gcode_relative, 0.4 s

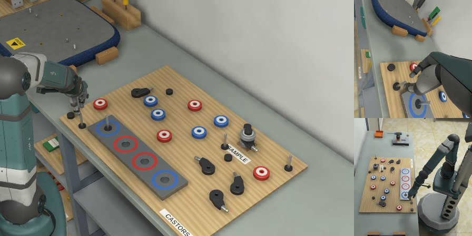R 266 425 94, 0 0 -100, 46 89 0, 9, tips 15 30 124, 15 64 126, 7 44 74. Base. Camera 174 -992 1264, 22 72 -66, 96 -29 0

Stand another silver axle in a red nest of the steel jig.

G91 G1 X-0.1 Y-0.2 Z-32.1 A0.0 B0.0 C0.0 S2.1
M100 (thumb) 0.0 5.0 0.0
M100 (index) 0.5 -5.4 0.0
